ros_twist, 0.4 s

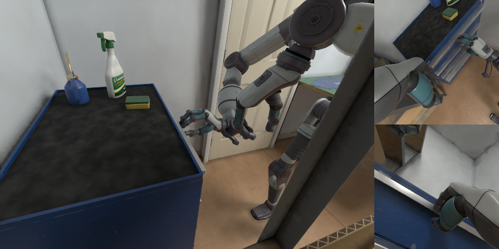R 692 -146 98, 96 -2 -27, 27 -1 96, 26, tips 22 35 153, 30 81 155, 6 82 155. L 587 125 252, -32 11 -94, -88 35 34, 30, tips 21 -33 153, 30 -84 154, 6 -83 155. Base. Camera 926 425 507, -33 -78 -53, -93 36 5

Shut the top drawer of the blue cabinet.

right_twist: {linear: {x: -0.177, y: 0.004, z: 0.015}, angular: {x: 0.00, y: 0.00, z: 0.00}}
right_gripper: {position: 0.049}
right_thumb: {thumb_x: -0.001, thumb_y: -0.031, thumb_z: 0.000}
right_index: {index_x: 0.000, index_y: 0.031, index_z: 0.000}
right_middle: {middle_x: 0.000, middle_y: 0.031, middle_z: 0.000}
left_twist: {linear: {x: 0.000, y: 0.000, z: 0.000}, angular: {x: 0.00, y: 0.00, z: 0.00}}
left_gripper: {position: 0.030}
left_thumb: {thumb_x: 0.000, thumb_y: 0.000, thumb_z: 0.000}
left_index: {index_x: 0.000, index_y: 0.000, index_z: 0.000}
left_middle: {middle_x: 0.000, middle_y: 0.000, middle_z: 0.000}
cmd_vel: {linear: {x: 0.000, y: 0.000}, angular: {z: 0.000}}
